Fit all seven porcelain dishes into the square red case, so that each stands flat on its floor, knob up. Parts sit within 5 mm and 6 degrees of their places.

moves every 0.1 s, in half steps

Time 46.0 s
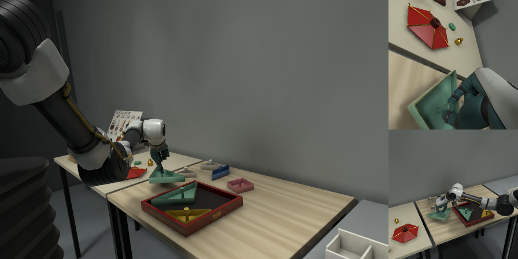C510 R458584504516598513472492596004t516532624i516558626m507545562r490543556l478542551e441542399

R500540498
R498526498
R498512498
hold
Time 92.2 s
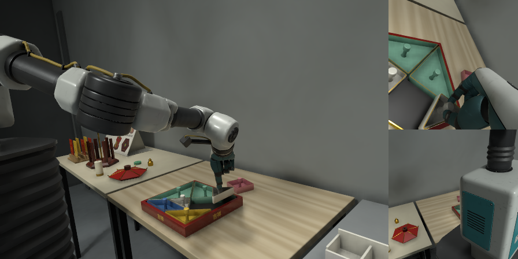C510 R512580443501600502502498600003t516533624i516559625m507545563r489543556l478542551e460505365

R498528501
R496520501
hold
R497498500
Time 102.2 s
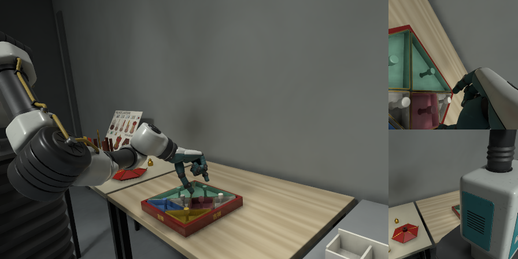C510 R496576441537592486565485575039t515509624i515584626m506543570r490540562l478539556e438524353

R452470480m500500503r500500502l500500502
R462488485r500500502
R479498494r500500502l500500501
hold
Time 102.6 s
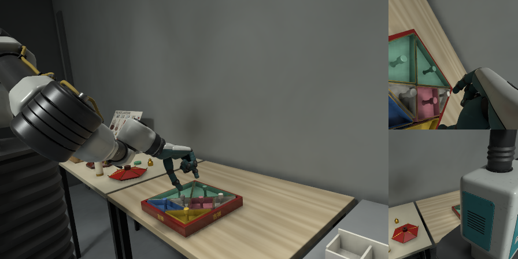C510 R488571437537592486565485574040t515509624i515585625m506543574r490540565l479539559e445509348

R498498504
hold
hold
hold
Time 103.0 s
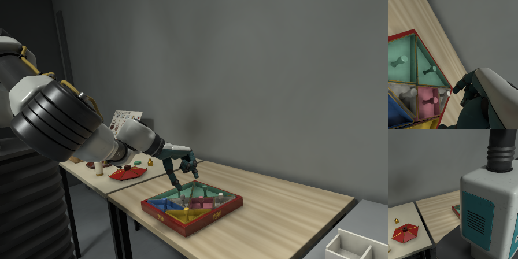C510 R488571437537592486565485574040t515509624i515585625m506543574r490540565l479539560e445509348

hold
hold
hold
hold
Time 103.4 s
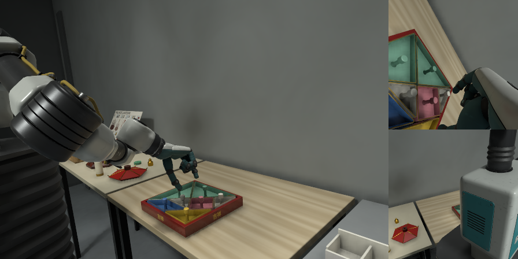C510 R488571437537592486565485574040t515509624i515585625m506543574r490540565l479539560e445509348

hold
hold
hold
hold
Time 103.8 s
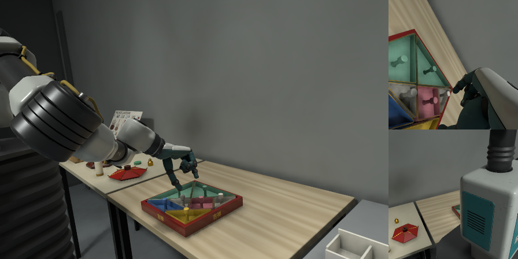C510 R488571437537592486565485574040t515509624i515585625m506543574r490540565l479539560e445509348

done
